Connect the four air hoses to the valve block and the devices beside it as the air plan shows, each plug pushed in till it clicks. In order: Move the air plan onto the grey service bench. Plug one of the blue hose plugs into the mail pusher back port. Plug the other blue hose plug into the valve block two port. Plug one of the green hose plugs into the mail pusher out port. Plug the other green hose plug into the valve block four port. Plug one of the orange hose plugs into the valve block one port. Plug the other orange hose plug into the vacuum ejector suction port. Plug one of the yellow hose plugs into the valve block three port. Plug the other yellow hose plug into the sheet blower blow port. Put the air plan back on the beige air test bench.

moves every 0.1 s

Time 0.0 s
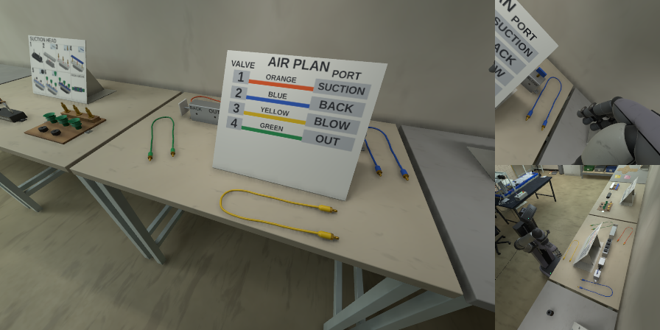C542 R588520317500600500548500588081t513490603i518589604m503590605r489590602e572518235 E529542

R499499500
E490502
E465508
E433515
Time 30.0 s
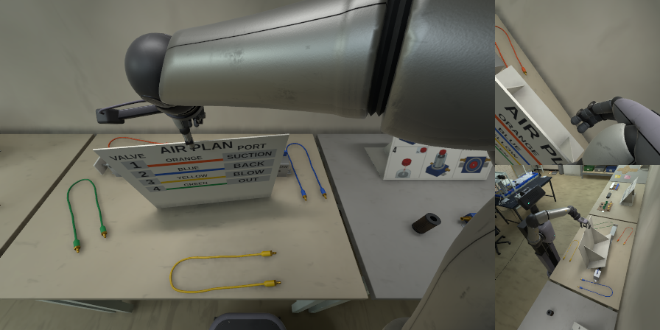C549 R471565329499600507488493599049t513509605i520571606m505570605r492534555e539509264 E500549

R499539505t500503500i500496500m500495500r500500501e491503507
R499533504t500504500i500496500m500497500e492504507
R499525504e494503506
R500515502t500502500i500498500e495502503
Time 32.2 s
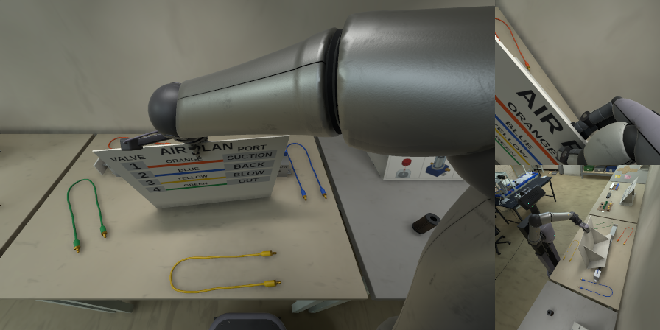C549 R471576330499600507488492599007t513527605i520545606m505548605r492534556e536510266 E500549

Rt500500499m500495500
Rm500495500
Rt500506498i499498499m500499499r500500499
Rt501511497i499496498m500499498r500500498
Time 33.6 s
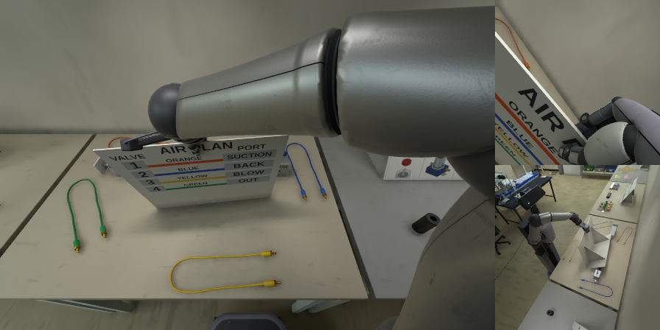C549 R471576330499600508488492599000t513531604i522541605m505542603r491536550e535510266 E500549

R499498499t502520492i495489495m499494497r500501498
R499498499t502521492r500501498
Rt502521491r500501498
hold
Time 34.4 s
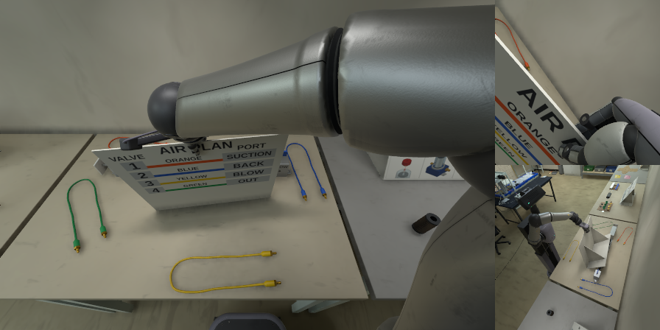C549 R471576330499600507488493599000t513531604i520541605m504542603r491537547e536510266 E500549

R500497500494500499500
R500497500493500499500
R499497501491500499500
R499496501490500499500
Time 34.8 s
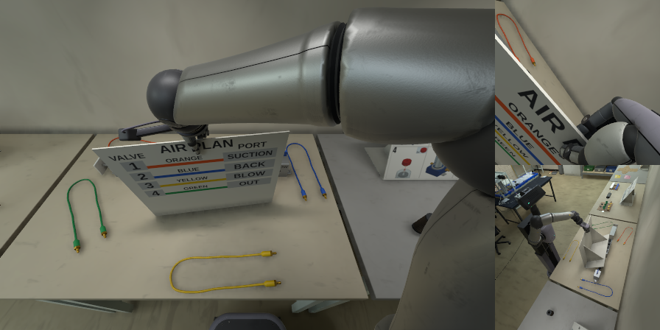C549 R471575330500600499488501599000t512531604i517541605m504542603r491537547e537511269 E500549

R499496501489500499500
R499496501489500499500
R500495500489501498500
R500495500489501498500
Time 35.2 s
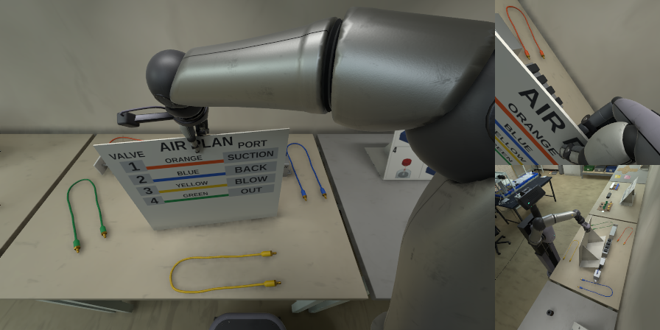C549 R471574330502599487488514598000t512531604i517541605m504542603r491537547e537514273 E500549

R499493498489502499500
R499492496490502499500
R499490495492502499500
R500489493494503499500
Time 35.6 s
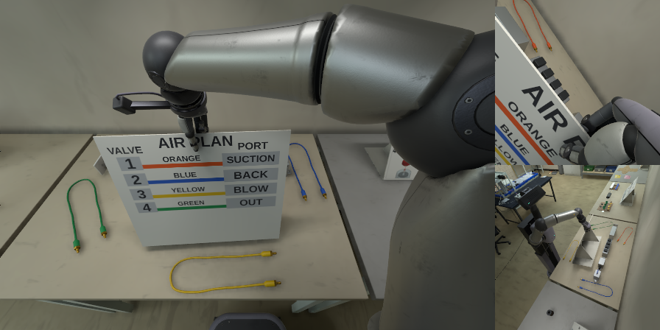C549 R471572329502597476491524597000t512532604i517542605m504542604r491537547e536516276 E500549

R500489493495503500500
R500490493497503500500t502519492i499487494
R500492495
hold
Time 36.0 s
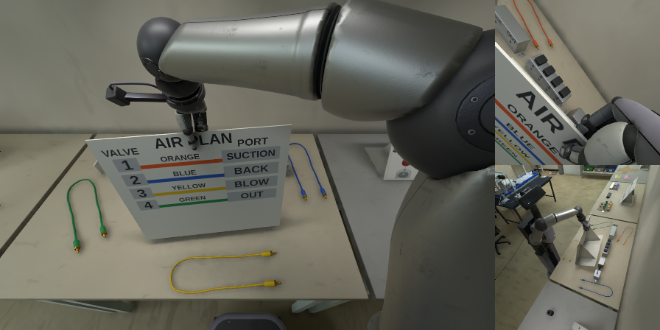C549 R471570327502596473494527596000t512531604i518541605m505542604r491537547e536516276 E500549

hold
hold
R499499499
hold
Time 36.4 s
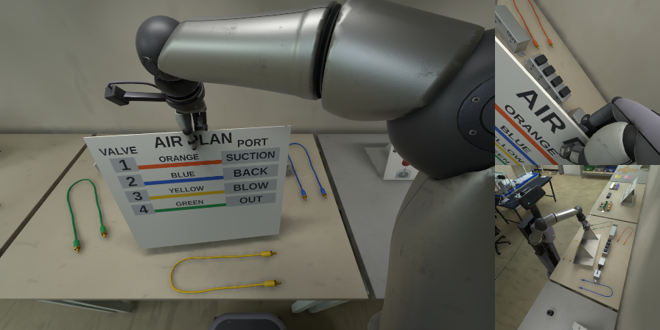C549 R471569327502596473494527596000t512532604i518541605m505542604r491537547e536516275 E500549

hold
hold
hold
R500499498
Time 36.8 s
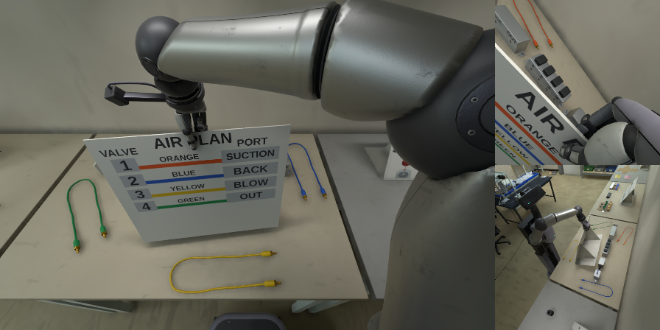C549 R471569327502596473494527596000t512531604i518541605m505542604r491537547e536516275 E500549

hold
hold
hold
hold
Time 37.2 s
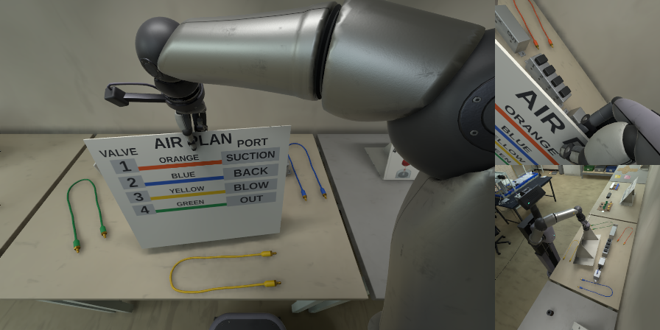C549 R471570327502596473494527596000t512531604i518541605m505542604r491537547e536516275 E500549

R507493497
R516487495e517497496
R528480492
R537476491
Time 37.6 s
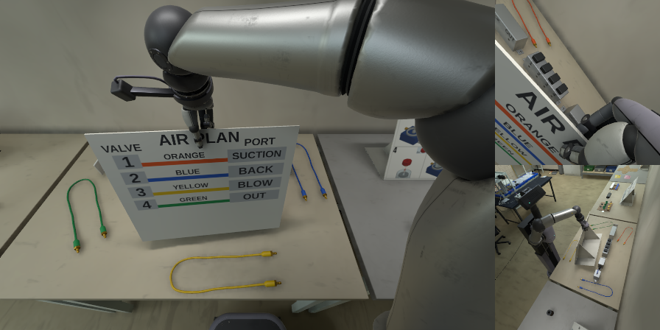C549 R476566326502596473494527596000t512531604i518541605m505543604r491537547e540515274 E500549

R542475490
R544475490
R545477491i498488495m500492496
R547479492e539500485
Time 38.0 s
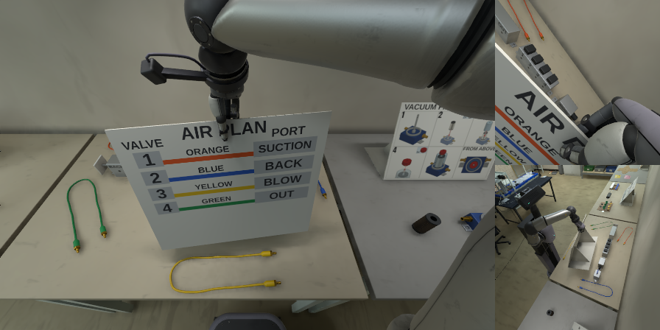C549 R490559323501596473494527596000t512531604i518541605m505542604r491537547e552512269 E500549

R548482493e540503486
R549484494
R549486495
R549487495e538512488
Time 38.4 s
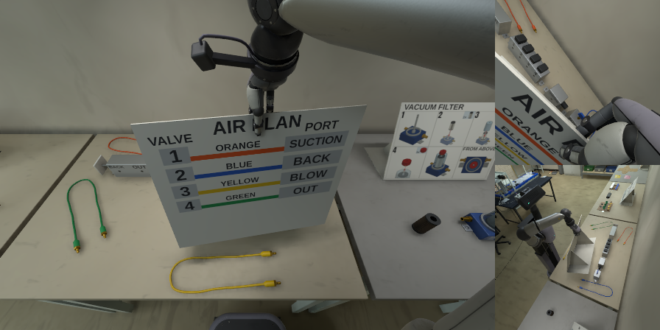C549 R506554321501596473494527596000t512531604i518540605m506542604r491537547e564514264 E500549

R549488495e539517492
R549489495e539521495
R544491497499503499500e533520497
R536492497500506499500e525516496
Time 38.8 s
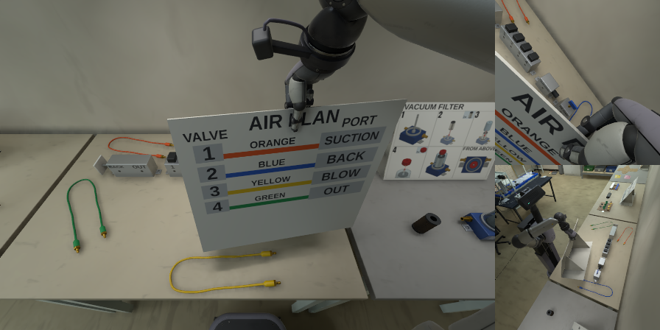C549 R522551320501596472495528596000t512531604i518540605m506542604r491537547e577519261 E500549

R529494498500509499500
R525494498500512500500e514509494
R526494498500516500500e514509495
R528494497500518500500e514509494
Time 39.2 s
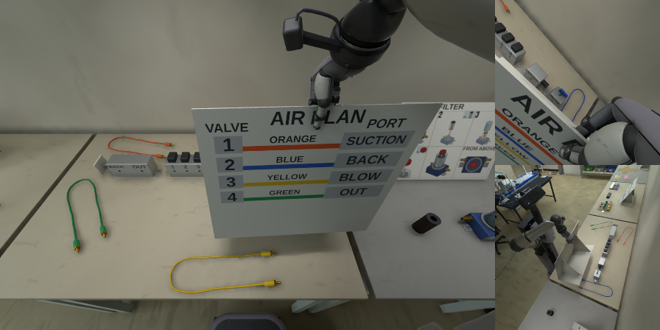C549 R531549320497596473508527596000t512531604i518540605m506542604r491537547e582523260 E500549

R531494498500520499500
R532494498501521499500t504520492i498490495m498492495
R532494498501522499500
R532494498501521499500
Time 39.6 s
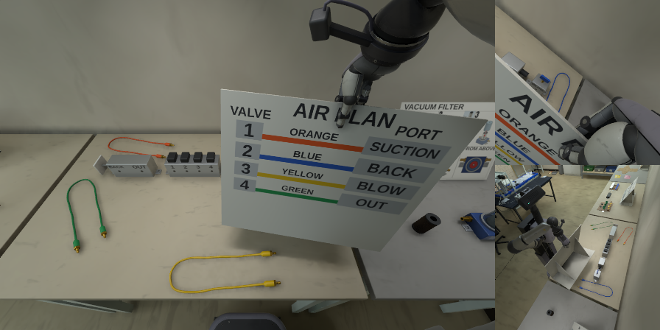C549 R540548320492596474527527592000t512530604i521539604m505542603r491537547e586525257 E500549

R532495498500521499500i496494497m500493496
R532495499500521500500
R532495499501521500500e508506493
R533495500501521499500
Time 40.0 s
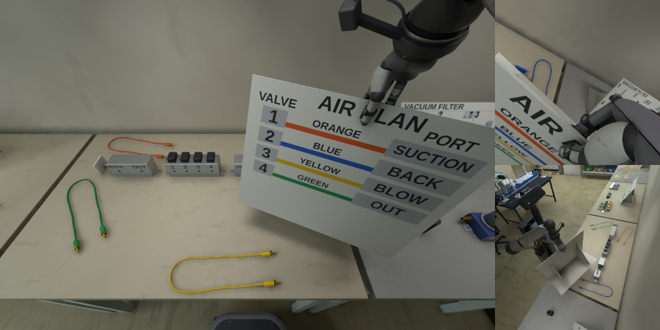C549 R552547320486597478551526582000t512531604i520541605m506543604r491537547e588526254 E500549

R533496500500521499500i497490496m498491495
R533497500500522499500
R532497500500522499500
R532498500501521499500
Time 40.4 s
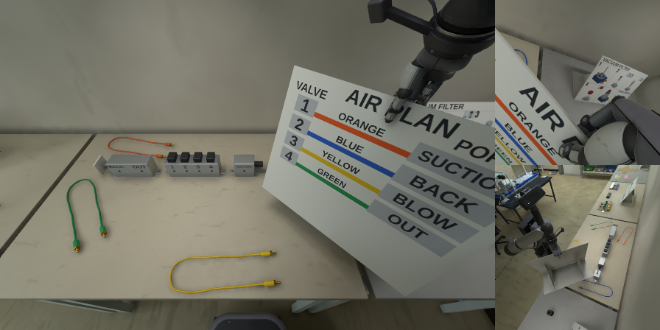C549 R563546320482597482569526568000t513531604i520542605m504542603r491537547e590527252 E500549

R532498501501521499500i496488495m500494496
R532499502501521499500
R532500504500521499500e503504502
R531501506500521499500
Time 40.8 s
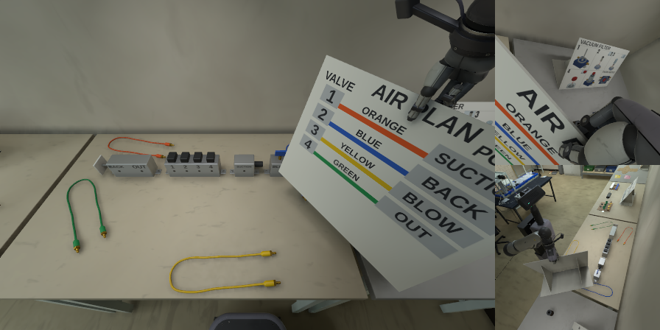C549 R572546321479597487581525552000t513531604i520541605m503542603r491537547e591528251 E500549

R530502509500521499500
R529504511500521499500
R526506515500522499500
R523508517500521499500
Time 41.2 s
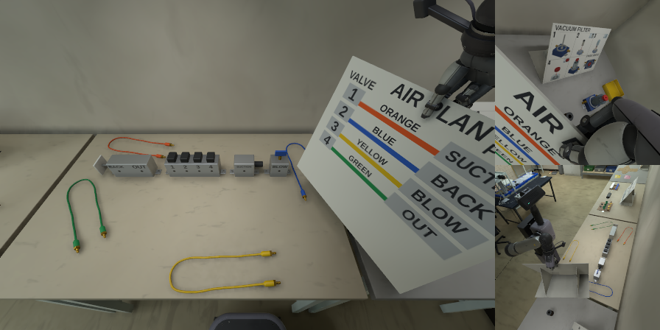C549 R583549325477597492593525529000t512531604i520541605m503542603r491537547e591528253 E500549

R518510521500521499500
R514510522501520498500
R509510522501518499500
R505509520501516499500
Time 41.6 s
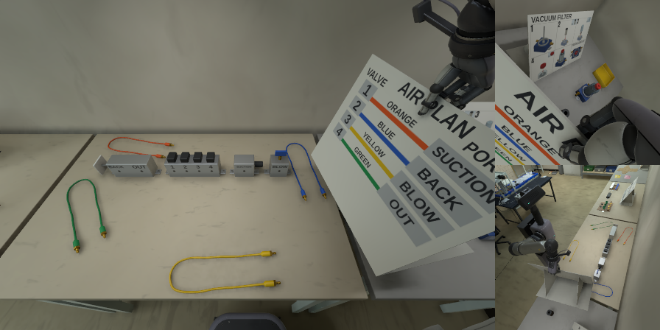C549 R588552333477597498597524508000t512531604i520541605m503542603r491537547e587527259 E500549

R502509518500513499500
R500507515500509499500
R499504509500506499500
R499501504
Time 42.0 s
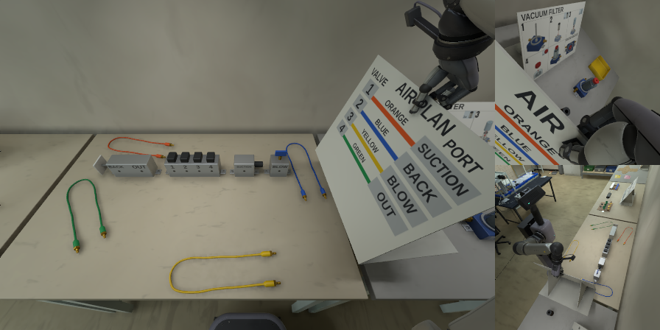C549 R588555337477597500597523498000t512531604i520541605m503542603r491537547e583527264 E500549

hold
hold
hold
hold
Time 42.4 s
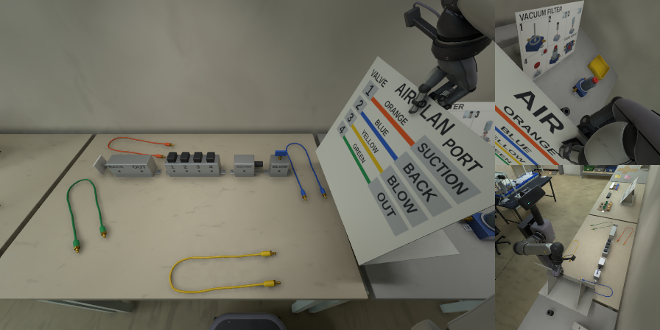C549 R588555338477597500597523497000t512531604i520541605m503542603r491537547e583527265 E500549

hold
R498497499i496488495m501492496
hold
hold
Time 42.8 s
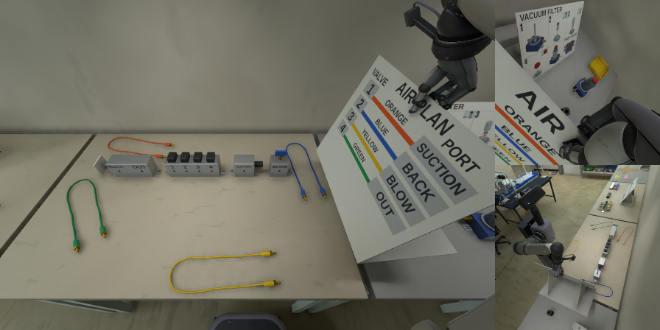C549 R588555338477597500597523497000t512531604i519541605m502542604r491537547e583527265 E500549

hold
R501503499
R505508499
R509512500500500501500
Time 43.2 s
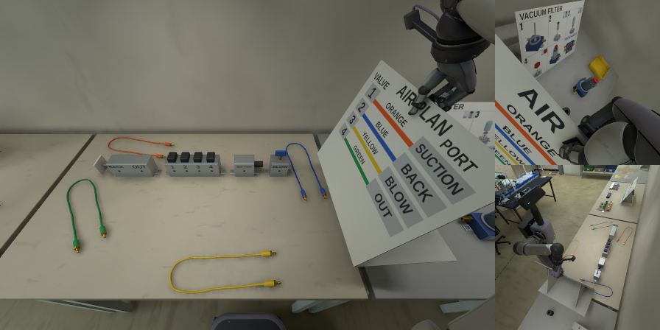C549 R589557338477597500597523497000t512531604i518541605m502542603r491537547e584527265 E500549

R511514500
R511515501t502520491m502492495
R511515500
R510516500
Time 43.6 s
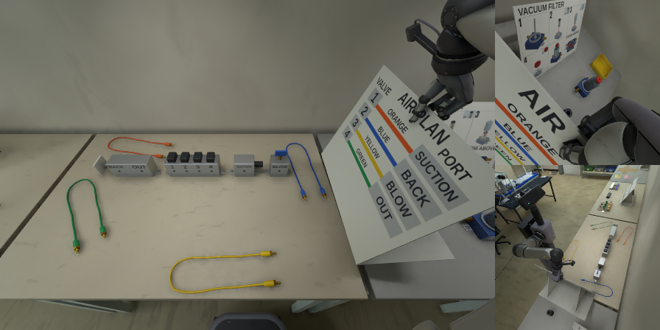C549 R593561338476597500597524497000t512531604i518541605m502541603r491537547e586529264 E500549

R509516500500501500500
R507517500
R506518500
R504518499
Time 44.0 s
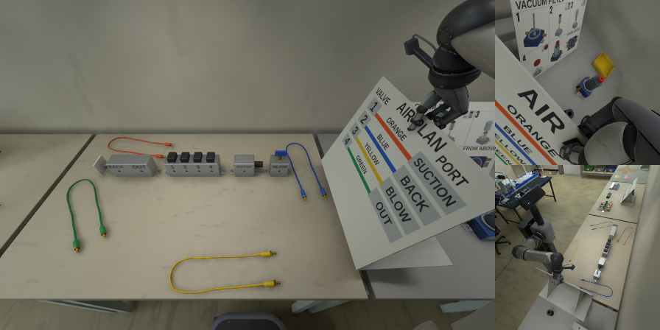C549 R596568339476597500597524497000t511531604i518541605m502541603r491537547e588532264 E500549

R502519499
R501518499
R500517499
R505514499501500501500e508509499
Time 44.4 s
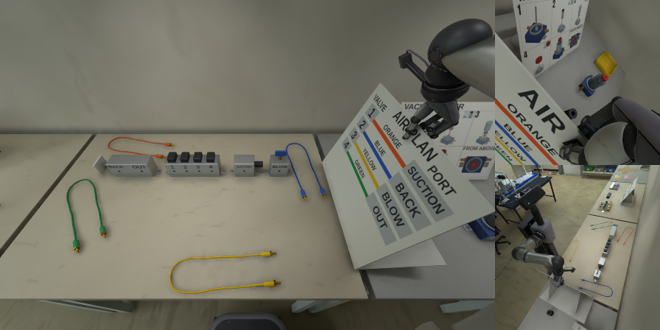C549 R597575339476597500597524497000t511531604i518541605m502541603r491537547e590534263 E500549

R511511499e509511498
R519508499500500502500
R525507499500500503500
R529507499500499503500
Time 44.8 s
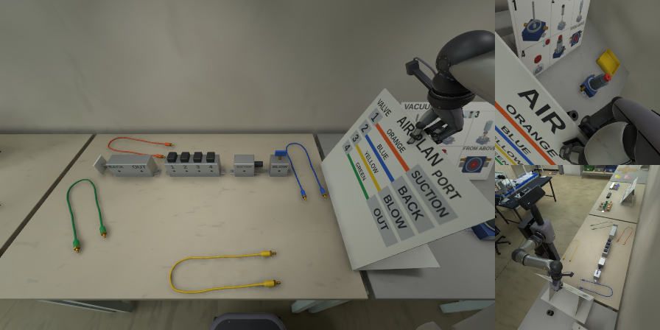C549 R602578339474597501597526497000t511531604i518541605m502541603r491537547e592537263 E500549

R531509499500500504500
R532510498500500503500
R531512498500500503500
R528512498500500503500t502520492i497487494m502491495
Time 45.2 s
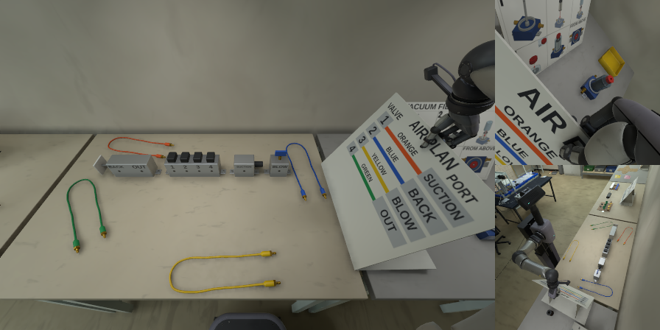C549 R612581339470596501595530497000t511531604i518541605m502541603r491537547e594540263 E500549

R524511499
R518509499501500502500t501520492m501492496
R512506500m499498499
R506503500
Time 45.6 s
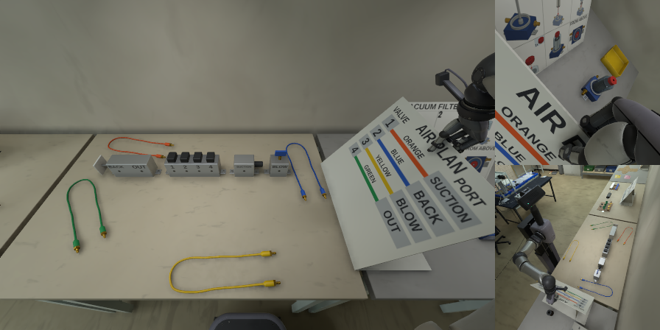C549 R619585339467595501594533497000t512530604i520540605m504541604r491537547e595542264 E500549

R502501499500500500500t501521491i495487493m501493495
Rm500494496
Rt502521491m500496497
hold
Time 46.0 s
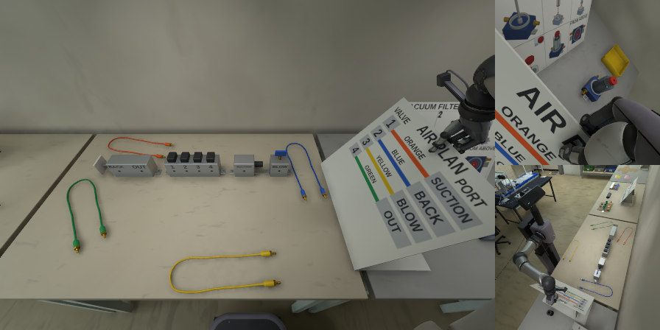C549 R620585339467594501594533497000t512530604i519540605m506542603r491537547e595543264 E500549

hold
Rt501511496i498493497m499498499
Rt500499500i500499500m499500500
Rt500498500i500501500m500501500
Rt500497500i500502500m500503500
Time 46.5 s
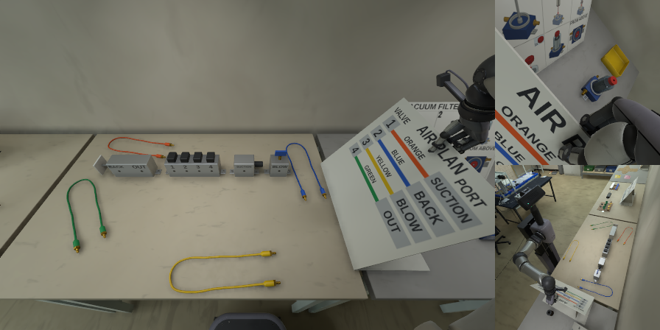C549 R620585339467594501594533497001t512529604i520542605m505543604r491537547e595543264 E500549

R499499500t500497500i500506501m500504500
Rt500493500i500512500m500509501r500499502
Rt500485500i500525498m500517501r500499504
Rt501484500i502526497m500520501
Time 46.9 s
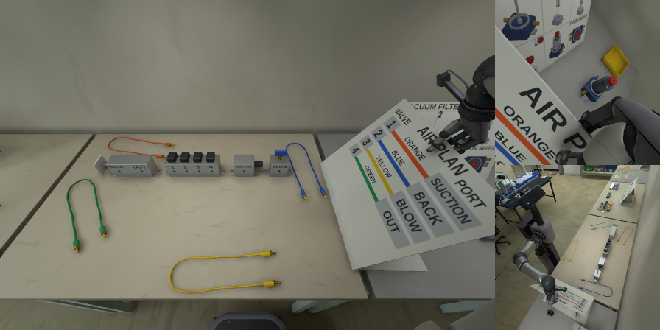C549 R620585339467594501594533497011t512524604i520547606m505549604r491536548e595542264 E500549

Rt501489500i500518499m500516501r500498506
Ri500507501r500499505
hold
Rr500499505
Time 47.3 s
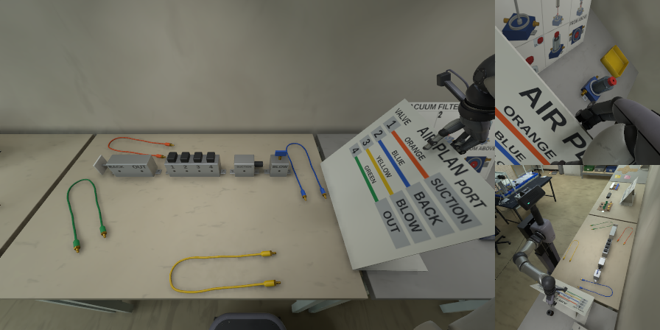C549 R620585339467595501595533497044t513511605i520568605m506567605r491535554e595542265 E500549

Rr500499505
Rr500499505
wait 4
R500500500
R502495500
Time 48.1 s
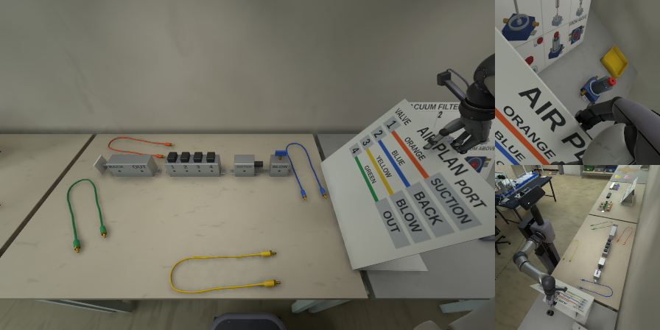C549 R620584339468595501595532497044t513511605i520568605m506567605r492533557e595542265 E500549

R506487499r501501502
R510477499r501501500
R512469499r500500497
R511466498
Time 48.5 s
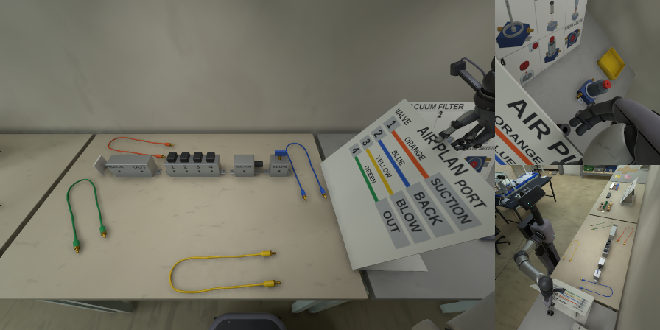C549 R623578339467594501594533497044t513511605i520568605m506567605r492534557e593541266 E500549

R508468498
R505473498r500500499
R502480498
hold
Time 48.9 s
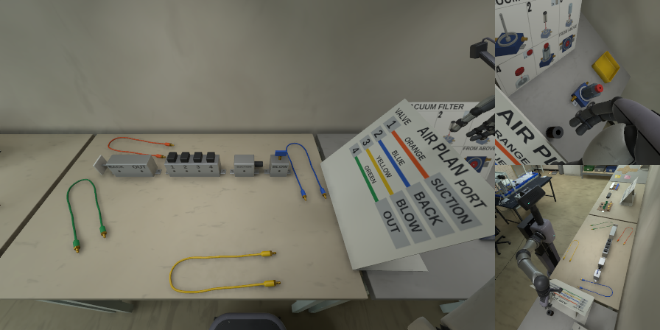C549 R626570338467594501594533497044t513511605i520568605m506567605r492533556e590538269 E500549

hold
R499498499
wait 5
R500499500
hold
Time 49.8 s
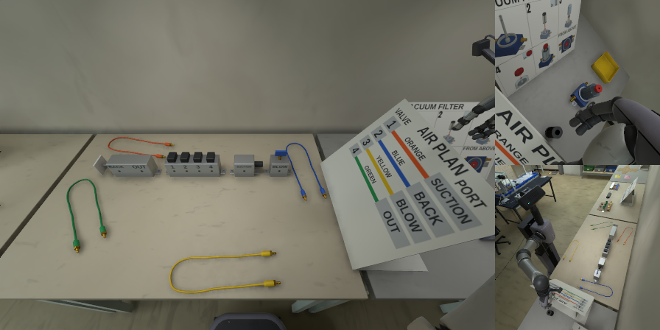C549 R626569338467595501594533497044t513511605i520568605m506567605r492534556e589538270 E500549

hold
hold
hold
R488499501t500505500i500495500m500495500e503501496
